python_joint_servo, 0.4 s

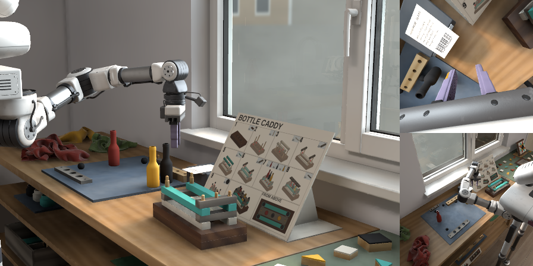R joints -39 105 79 104 73 97 -28, 698 -129 175, 0 0 -100, -65 -76 1, 37. Torso joints 588. Base. Camera -252 -1673 538, 55 82 -18, 83 -56 0
arm.servo_j([-0.673, 1.826, 1.378, 1.813, 1.270, 1.689, -0.481])
arm.gripper.move(0.037)
torso.move(0.588)
base.move(0.000, 0.000, 0.000)

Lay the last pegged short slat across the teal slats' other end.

arm.servo_j([-0.818, 1.785, 1.361, 1.717, 1.317, 1.743, -0.046])
